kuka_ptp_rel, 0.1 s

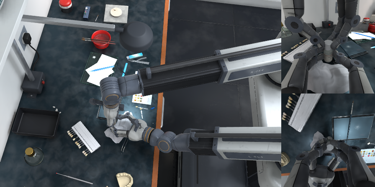R joints -17 85 244 0 -85 112, 682 27 77, 0 -1 -100, -7 -100 1, 6, tips 0 -11 144, 12 12 146, -12 13 146. L joints -8 57 73 139 -22 -59, 676 25 43, 89 -37 -27, -40 -92 -6, 16, tips 0 17 145, 12 -16 146, -12 -16 145. Torso joints 652. Camera 587 491 1180, -1 -47 -88, -99 -9 6

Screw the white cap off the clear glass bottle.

R: PTP_REL {A1 0.03, A2 0.00, A3 -2.2, A4 0.07, A5 0.23, A6 -11.01}
R: GRIP(0.0)
L: PTP_REL {A1 1.34, A2 0.23, A3 3.2, A4 -6.49, A5 -2.47, A6 4.64}
L: GRIP(1.6)
L: SET_thumb({thumb_x 0.0, thumb_y 4.1, thumb_z 3.9})
L: SET_index({index_x 0.0, index_y -3.4, index_z 2.4})
L: SET_middle({middle_x 0.0, middle_y -3.5, middle_z 2.0})
